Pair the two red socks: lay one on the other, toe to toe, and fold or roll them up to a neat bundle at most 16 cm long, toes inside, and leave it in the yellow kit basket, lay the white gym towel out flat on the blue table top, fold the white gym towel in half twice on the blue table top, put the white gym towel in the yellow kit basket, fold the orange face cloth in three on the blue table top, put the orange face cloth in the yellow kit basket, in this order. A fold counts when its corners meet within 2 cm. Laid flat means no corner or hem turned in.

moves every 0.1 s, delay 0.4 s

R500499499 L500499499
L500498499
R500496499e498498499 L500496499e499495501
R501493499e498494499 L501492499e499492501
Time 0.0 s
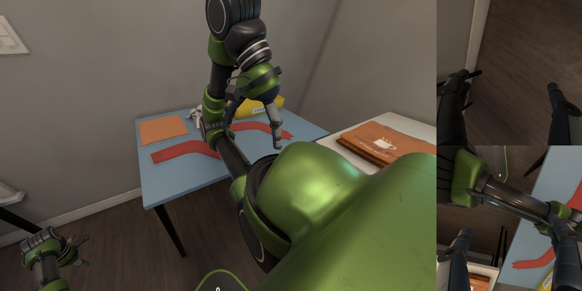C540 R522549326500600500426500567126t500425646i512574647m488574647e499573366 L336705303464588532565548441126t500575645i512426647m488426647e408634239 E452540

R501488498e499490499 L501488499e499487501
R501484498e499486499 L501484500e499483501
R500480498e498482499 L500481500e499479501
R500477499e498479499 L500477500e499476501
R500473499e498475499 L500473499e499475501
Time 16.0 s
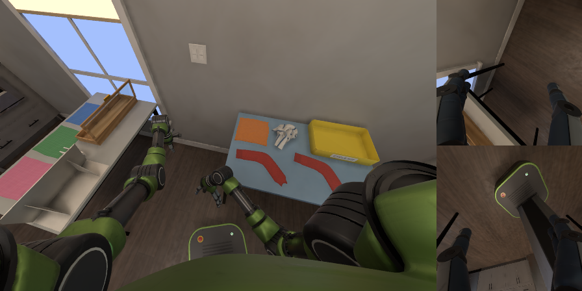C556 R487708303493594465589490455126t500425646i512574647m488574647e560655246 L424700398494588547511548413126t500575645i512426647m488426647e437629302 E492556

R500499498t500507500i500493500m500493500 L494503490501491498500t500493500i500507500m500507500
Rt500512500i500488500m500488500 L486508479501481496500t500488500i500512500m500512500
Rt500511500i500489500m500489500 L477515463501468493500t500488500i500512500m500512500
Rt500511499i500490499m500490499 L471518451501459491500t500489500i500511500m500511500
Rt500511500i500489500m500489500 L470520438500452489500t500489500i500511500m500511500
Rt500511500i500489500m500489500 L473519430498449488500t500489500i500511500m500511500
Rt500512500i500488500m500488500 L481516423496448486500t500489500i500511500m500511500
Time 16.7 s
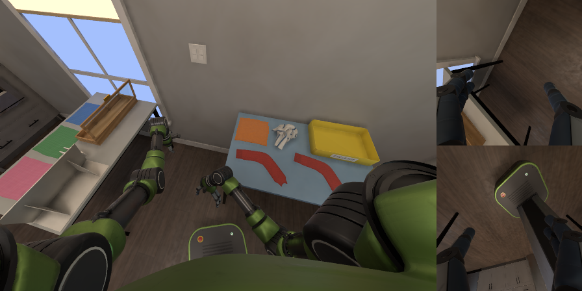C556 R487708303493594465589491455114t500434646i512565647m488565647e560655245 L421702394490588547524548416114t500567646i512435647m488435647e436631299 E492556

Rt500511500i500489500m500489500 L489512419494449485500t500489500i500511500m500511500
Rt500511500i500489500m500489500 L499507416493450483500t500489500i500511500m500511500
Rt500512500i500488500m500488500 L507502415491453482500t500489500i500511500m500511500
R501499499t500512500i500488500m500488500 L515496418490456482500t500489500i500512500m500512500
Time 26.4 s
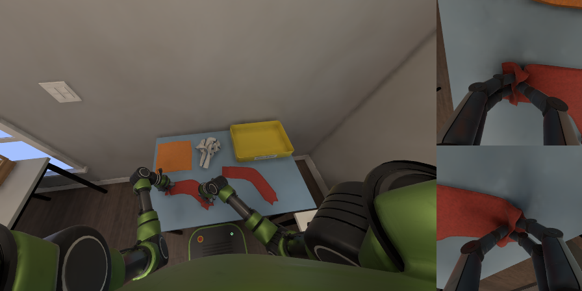C556 R485724305499598481592494460001t500491646i512514646m488504648e561654246 L422725323497600499598503521000t500517643i512502644m488502644e443655243 E492556

R503456511 L504455511504500501500t500492498
R505441515m500486493 L506441515505500501500i500507497
R511435518 L512435518505500501500t500492497m500506497
R519436520500501500500 L520436521504501501500t500491497i500507497
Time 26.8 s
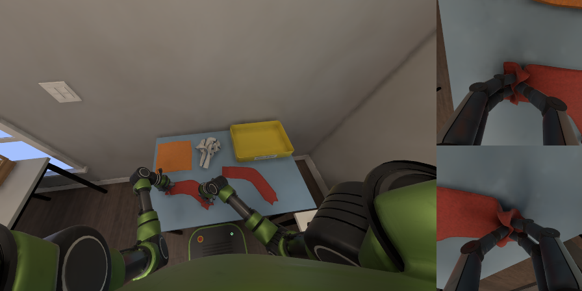C556 R486723305499598481592494460000t500491646i512511646m488504648e561654246 L422723323497600500598503521000t500517643i512502644m488503644e443655242 E492556

R534451520500502499500 L536451524503502500500
R549469518500504499500 L552470526501504500500
R560486516500504499500 L564486526499505500500
R565494515500505500500 L569494526499505500500
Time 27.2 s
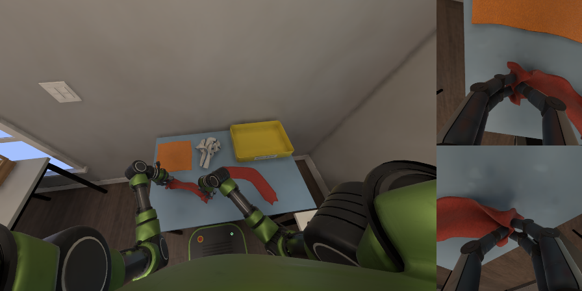C556 R487706310498598481592494460000t500491646i512511646m488504648e560655247 L424706328496600505598503521000t500517644i512502645m488503644e444655243 E492556

R566498514500505500500 L571497525499505499500
R566499514500505499500 L571499525499505499500
R565499514500505499500 L571499525499505499500
R565499515500505499500 L570499526499505499500
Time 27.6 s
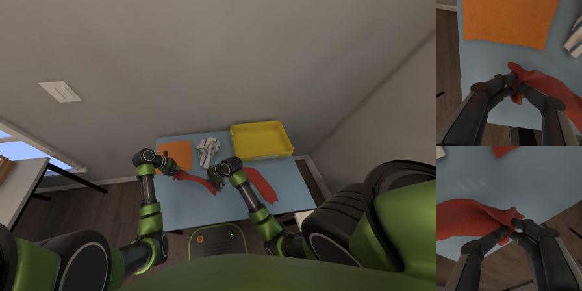C556 R504693317498598482590494456000t500491646i512511646m488504648e559654243 L442693338495600506599504517000t500517644i512503645m488503644e444654249 E492556

R566499515500505499500 L570499526499505499500
R566499515500505499500 L570499526499505499500
R566499515500505499500 L571498526499505499500
R566499515500505499500 L571498526499505499500
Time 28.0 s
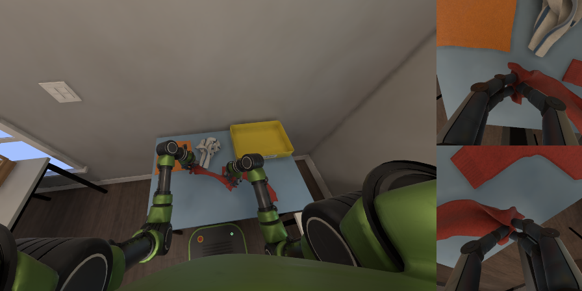C556 R524692322496598482587494452000t500491646i512511646m488504648e557654240 L463693346496600505599504512000t500517644i512503645m488503644e446653256 E492556

R566499515500505499500 L570498526499506499500
R566499515500505499500 L570499526499506499500
R566499515500505498500 L569499526499505500500
R565499515500505498500 L569499525499505500500
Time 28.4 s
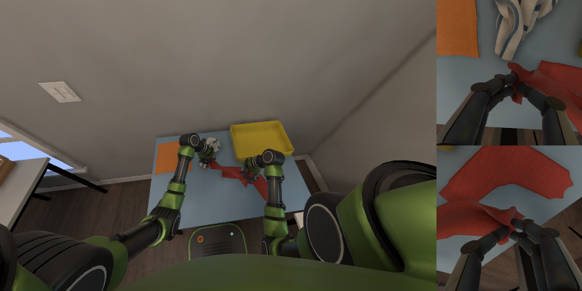C556 R546692327495598482584495446000t500491646i512511646m488504648e554654243 L488692354496600503600504506000t500517644i512503645m488503644e453649268 E492556

R559507509500504499500 L562507519499505499500
R550519499500504499500 L551519509499504499500
R530532485500503499500 L527532494499503499500
R508540473 L501540480
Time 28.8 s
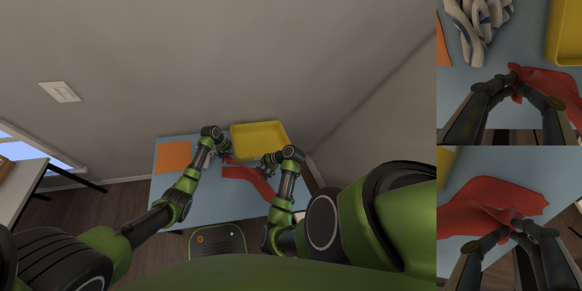C556 R572692332494598482580494440000t500491646i512511645m488504648e556655256 L515692364496600501600504498000t500517644i512503645m488503644e467638286 E492556

R491541466 L482542471
R484537464 L475538468
R484533465 L474534469
R486531467 L476532470
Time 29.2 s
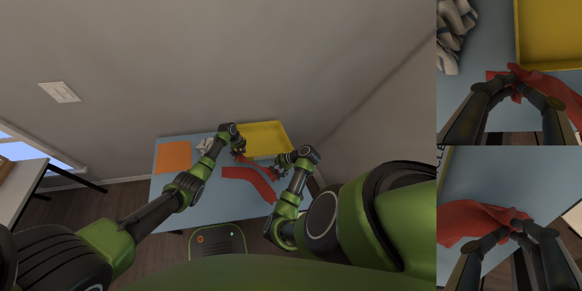C556 R587697332493598482578494437000t500491646i512511645m488504648e558654258 L530697367496600499600504494000t500517644i512503645m488503644e474631292 E492556

R487529475 L483529476
R487525485 L492525483
R486521495 L502521490
R486519503 L509520493
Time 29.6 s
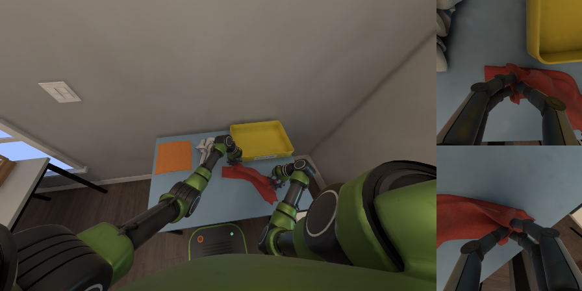C556 R584711322494598483577494437000t500491646i512511645m488504648e552655249 L525711358497600500600503493000t500517644i512503645m488503644e469639284 E492556

R489514505 L511514497
hold
hold
hold
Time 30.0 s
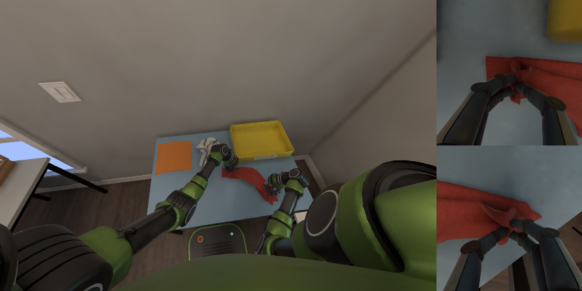C556 R579720315494598482577493437000t500491646i512511645m488504648e548654243 L521720351497600499600503493000t500517644i512503645m488503644e466643278 E492556

hold
hold
hold
hold
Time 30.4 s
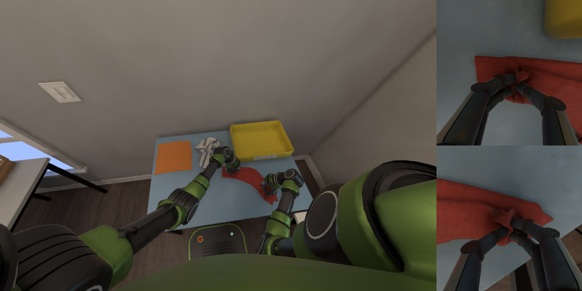C556 R577724317494598482577493437000t500491646i512511645m488504648e549654243 L523724351497600499600503493000t500517644i512503645m488503644e468642280 E492556

L499500500
R498500499
hold
L499499499m500507498
hold
Lm500507497
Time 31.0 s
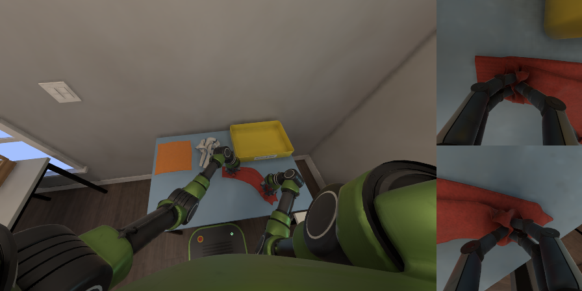C556 R577724317494598483577493437000t500491646i512511645m488504648e549654243 L523724351497600500600503493000t500517644i512503645m488503644e468642280 E492556

hold
R500499499 L499500499
R502499497t500505496i500500499m500495496 L496500499t500497498i500497499m500497499
R504499496t500488500i500514501m500515500 L493500499t500509501i500478502m500478502
R506500494t500474500i500523501m500527499 L490499500t500519502i500469502m500470502
R507499493t500472501i500523501 L489499500t500521502i500466502m500466502
R507499493t500479500m500523499 L489500500t500518501i500475500m500472500
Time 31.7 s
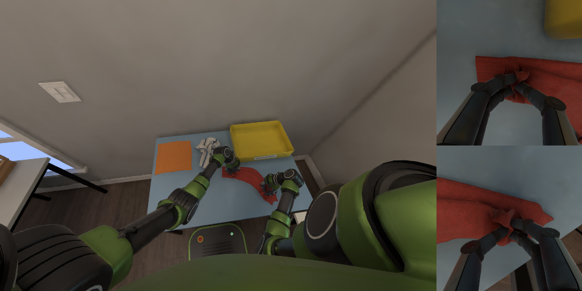C556 R577724317494598483577493437000t500491645i512511645m488504648e549654243 L523724351497600500600503493000t500517644i512502645m488503645e468642280 E492556

R507500493t500487499m500512499 L489500499t500513500i500486500m500483500
R507500493t500492499 L490500499t500509500m500494500
R507500493 L490500499i500499500
R507499493m500501500 L490500500m500501500
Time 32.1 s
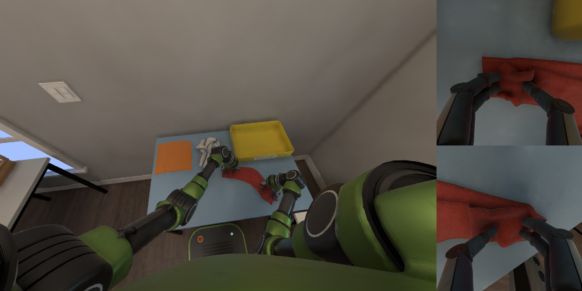C556 R579724315494598483577494437044t500468646i512531647m488527647e548654243 L520724351497600500600503493043t500533645i512473647m488474647e466643279 E492556

R507500493t500503500i500497500m500497500 L489500500t500499500
R507500493t500510500i500493500m500493500 L489499500t500497500
R507500493t500516499i500490499m500490499 L489499500t500495500
R507499493t500514498i500490498m500490498 L489500499t500495500
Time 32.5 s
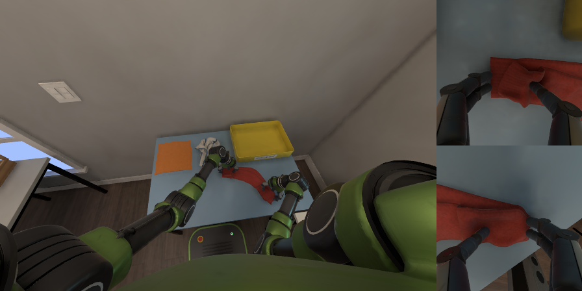C556 R582724313494598483577494437061t500458645i512536646m488536646e547654243 L517724351497600500600503493063t500544645i512464647m488464647e464644278 E492556

R507499493t500509499i500493499m500493499 L489500499t500495500
R505499495t500504500m500496500 Lt500495500
Rt500502501i500498501 Lt500494500
Rt500501501
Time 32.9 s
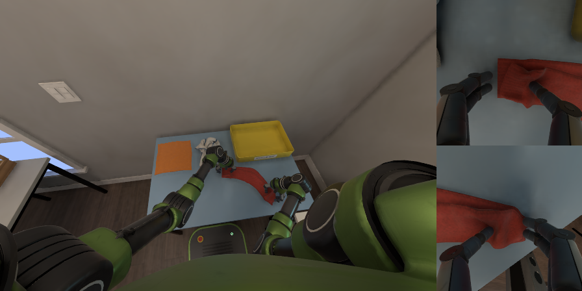C556 R584724311494598483577494437040t500470644i512527646m488527645e547654243 L513724352497600500600503493060t500541645i512464647m488464647e463644277 E492556

Ri500500501m500500501 Lt500494500
Rt500501500
hold
hold
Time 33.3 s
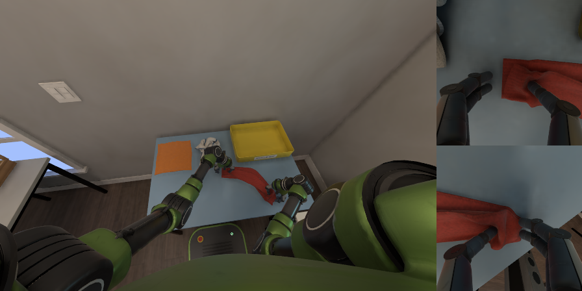C556 R586724310494598483577494437036t500471645i512524646m488524646e547654243 L511724352497600500600503493057t500538646i512464647m488464647e462645277 E492556

R500498499t500501500 L498498500t500496499
R500487499 L498487499
R498475500 L496475498t500496499
R492468508502499499500t500498500i500506500m500507500 L486464493501498500500
R484470518503498499500t500492500i500512500m500512500 L472461485501496500500t500501501
R475478530505496498500 L455465476501494499500t500503501
R468487539506495498500 L443470470500493499500
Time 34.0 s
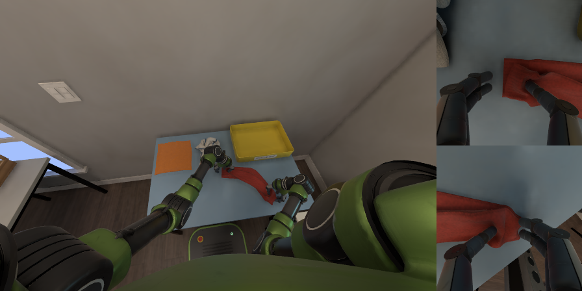C556 R586722309494598482577493437036t500471645i512524646m488524646e547654243 L511722351497600499600503493054t500535645i512464647m488464647e462645276 E492556

R464494544507495498500 L436475467500492499500
R463497546507495498500 L434476466500492499500
R463498545507495498500 L435477466500491499500
R465498543507495498500 L439478467500492500500
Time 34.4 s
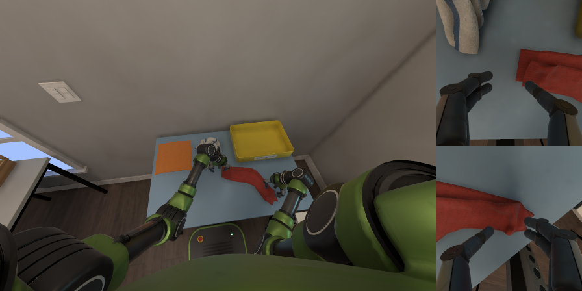C556 R579712319497599487580494440054t500464645i512535646m488534646e548654242 L498708345498600501600502499055t500536646i512464647m488464647e454651263 E492556

R471498536506496498500 L449482472499493500500
R478498528505496499500 L460486478499495500500
R487499516 L476491487
R494499508502499500500
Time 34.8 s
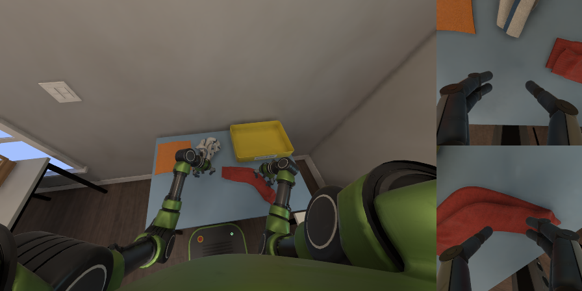C556 R567711335501600494583496444055t500463645i512536646m488535646e553655246 L476700334500600501600500509055t500537646i512464647m488464647e447654247 E492556

hold
R500500499501500500500 L499500499
hold
hold
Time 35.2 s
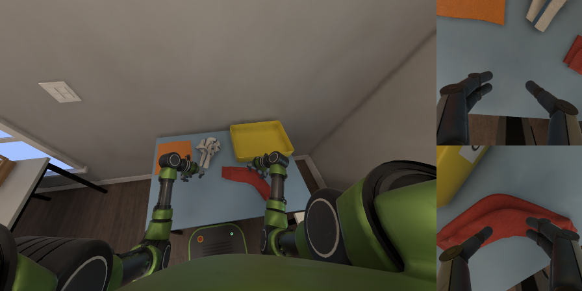C556 R561711342502600498585497447055t500463645i512536646m488535646e554655250 L466696329500600501599500514055t500537646i512464647m488464647e446655241 E492556

R499508498
R499516498
R498524497
R498526497
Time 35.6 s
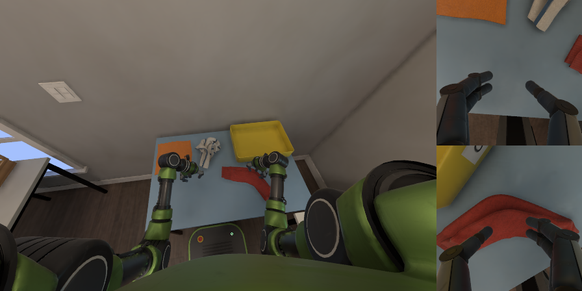C556 R561711342502600499585498447055t500463645i512536646m488535646e554655250 L466697329500600500599500514055t500537646i512464647m488464647e445655241 E492556

R498527497
R499524497
R499516498
hold
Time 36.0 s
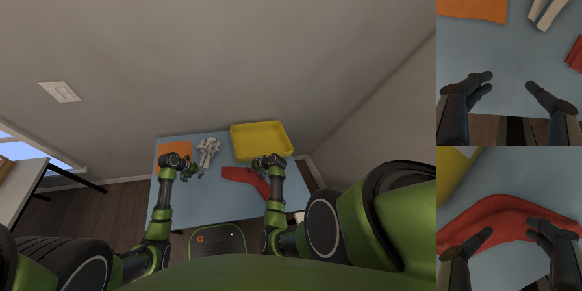C556 R560718342502600499585498447055t500463645i512536646m488535646e554655250 L466697329500600500599500514055t500537646i512464647m488464647e445655241 E492556

R500502499
hold
Rt500499501
hold
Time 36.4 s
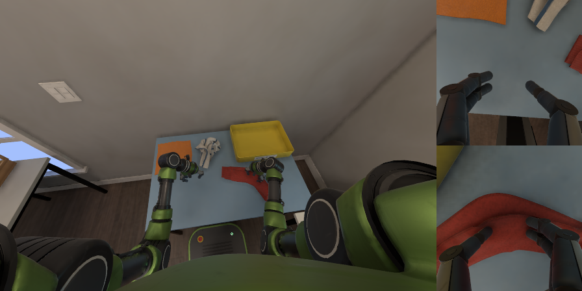C556 R560724342502600499585498447055t500463645i512536646m488536646e554655250 L466697329500600500599500514055t500537646i512464647m488464647e445655241 E492556

Rt500505500i500495500m500495500
Rt500505500
hold
Rt500505500i500495500m500495500
Ri500495500m500495500
Rt500505500
Rt500505500i500495500m500495500
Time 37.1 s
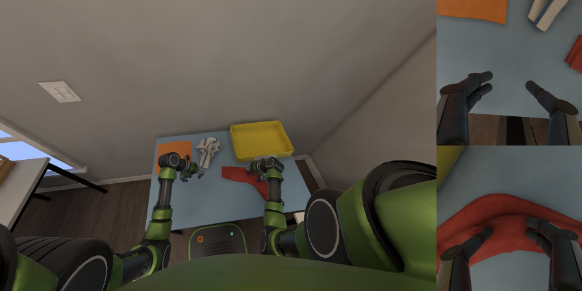C556 R560724342502600499585498447052t500465645i512533646m488533646e554655250 L466697329500600500599500514055t500537646i512464647m488464647e445655242 E492556

Ri500495500m500495500
R500502498t500505500
Rt500505500i500495500m500495500
Rt500505500i500495500m500495500
Rt500505500
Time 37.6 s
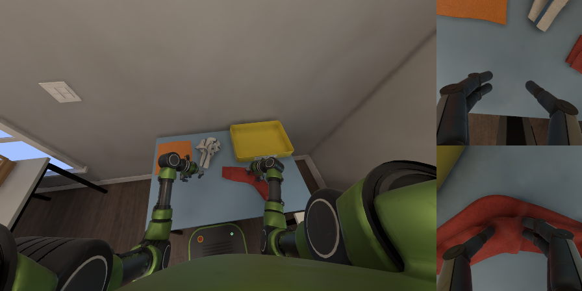C556 R560724342502600499585498447043t500468645i512528646m488528646e554655250 L466697329500600500599500514055t500537646i512464647m488464647e446655242 E492556

Rt500505500i500495500m500495500
Rt500505500i500495500m500495500
Rt500505500i500495500m500495500
Rt500505500i500495500m500495500
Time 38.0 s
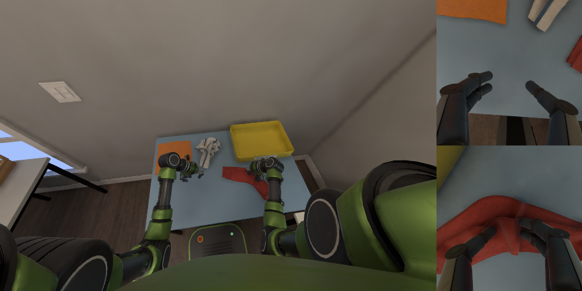C556 R560724342502600499585498447035t500471646i512523646m488524647e554655250 L466697329500600500599500514055t500537646i512464647m488464647e446655242 E492556

Rt500501500i500495500m500495500
Ri500495500m500495500
Ri500495500m500495500
Ri500494500m500494500
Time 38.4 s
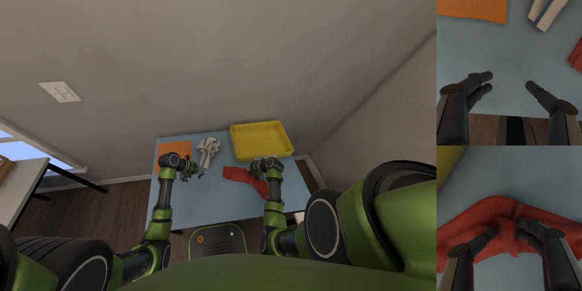C556 R560724342502600499585498447026t500475646i512517647m488518647e554655250 L466697329500600500599500514055t500537646i512464647m488464647e446655242 E492556

Ri500494500m500494500
Ri500494500m500494500
Ri500494500m500494500
Ri500493499m500493499
Ri500493499m500493499
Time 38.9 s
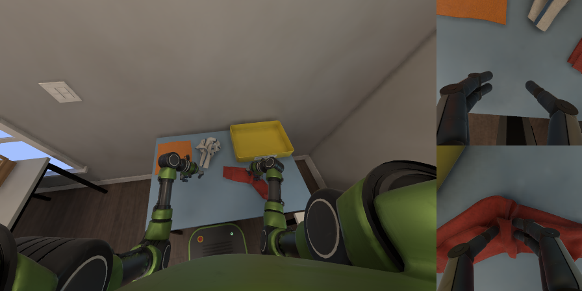C556 R560724342502600499585498447021t500474646i512511647m488512647e554655250 L466697329500600500599500514055t500537646i512464647m488464647e445655242 E492556

Ri500493499m500493499
Rm500494500
Rt500502499i500499499m500499499
Rt500507498i500496498m500496498
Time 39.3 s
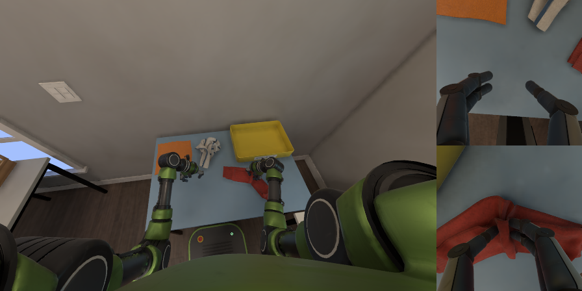C556 R560724342502600499585498447016t500474646i512507647m488508647e554655250 L466697329500600500599500514055t500537646i512464647m488464647e445655242 E492556

Rt500512497i500492496m500493496
Rt500515496i500490496m500490496
Ri500491496m500492496
Rm500493497
Ri500492496m500493497
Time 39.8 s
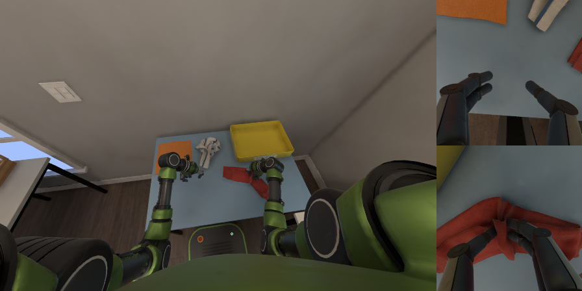C556 R560724342502600499585498447011t500475645i512503646m488503646e554655250 L466697329500600500599500514055t500537646i512464647m488464647e445655242 E492556

hold
hold
hold
hold
hold
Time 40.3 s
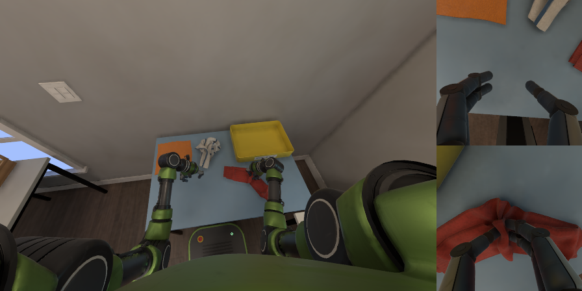C556 R560724342502600499585498447002t500480644i512500645m488500645e554655250 L466697329500600500599500514055t500537646i512464647m488464647e445655241 E492556

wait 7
R500500498
hold
R500499498
hold
R500499499
hold
hold
R500485499
R500469499m500492496
R499449500i500492496
R497437501
R492431505
R484431509
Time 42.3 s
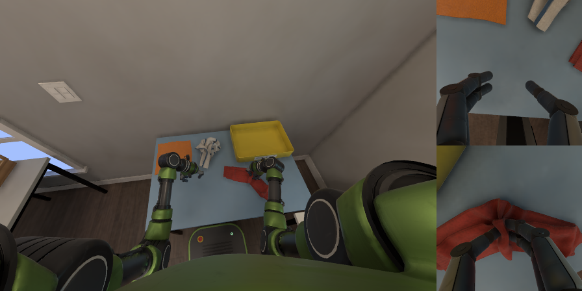C556 R560722341502600499585498447002t500481644i512500645m488500645e554655249 L466697329500600500599500514055t500537646i512464647m488464647e445655241 E492556

R475435515
R467439519
R463442522
R461445522
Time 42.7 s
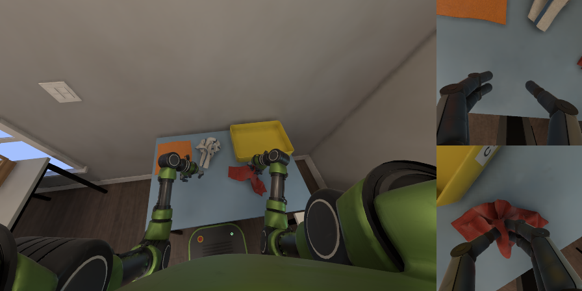C556 R559701343502600499585498447002t500481644i512500645m488500645e554655249 L466697329500600500599500514055t500537646i512464647m488464647e445655242 E492556

R467452519
R477463512
R498490500
R518516487
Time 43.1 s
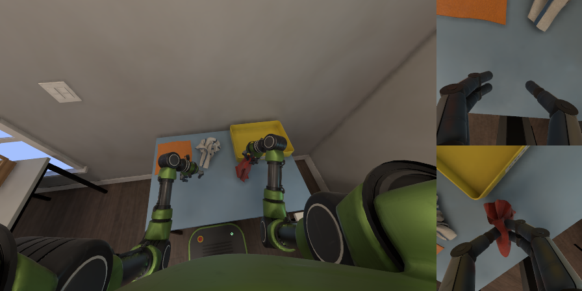C556 R546678350503600499585497447002t500481644i512500645m488500645e555654262 L466697329500600500599500514055t500537646i512464647m488464647e445655241 E492556

R532533479
R537538476
R537538476
R536537477
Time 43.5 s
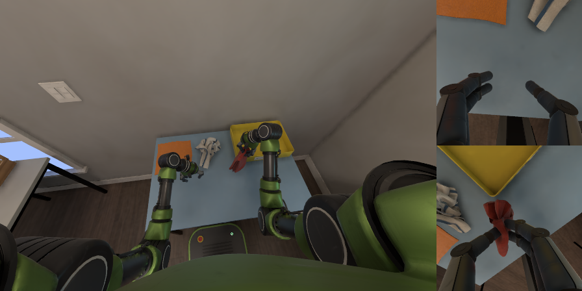C556 R542670353503600499585497447002t500481644i512500645m488500645e555653268 L466697329500600500599500514055t500537646i512464647m488464647e446655241 E492556

R536537477
R536536477
R536536477
R536535477
